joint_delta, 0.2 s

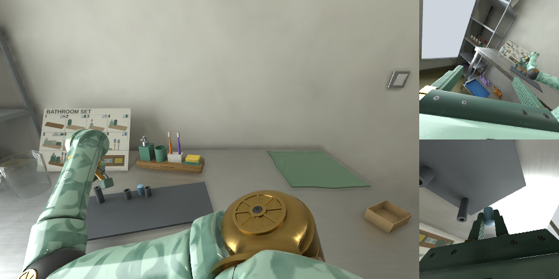R joints 78 -17 56 90 89 130 74, 610 -385 76, 42 3 -91, -9 100 -1, 21. L joints -18 38 62 130 -83 78 -47, 364 381 193, 74 -66 -12, -62 -74 27, 110. Torso joints 273. Base. Head -75 23. Camera 117 -89 445, 24 -89 -38, -96 -26 0

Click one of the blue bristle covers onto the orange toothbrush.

R542541506500436548470479 L500501501501500500502500 B500500500
